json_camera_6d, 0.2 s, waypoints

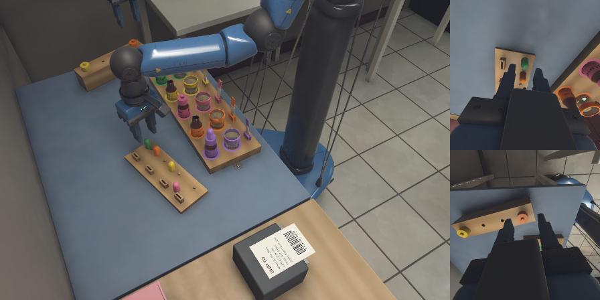R -313 -422 1184, 0 64 77, 79 -47 39, 46. L -213 -47 969, 0 63 78, 71 -54 44, 35. Base. Camera 792, 0 -63 -77
{"right": {"position": [-0.313, -0.422, 1.184], "rotation": [-0.610, -0.610, 0.505, 0.792, -0.473, 0.386], "gripper": 0.046}, "left": {"position": [-0.213, -0.047, 0.969], "rotation": [-0.700, -0.557, 0.447, 0.714, -0.543, 0.441], "gripper": 0.035}, "base": [0.000, 0.000, 0.000]}

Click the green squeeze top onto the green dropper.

{"right": {"position": [-0.313, -0.423, 1.184], "rotation": [-0.610, -0.610, 0.505, 0.792, -0.473, 0.386], "gripper": 0.046}, "left": {"position": [-0.213, -0.048, 0.969], "rotation": [-0.700, -0.556, 0.448, 0.714, -0.541, 0.443], "gripper": 0.035}, "base": [0.000, 0.000, 0.000]}
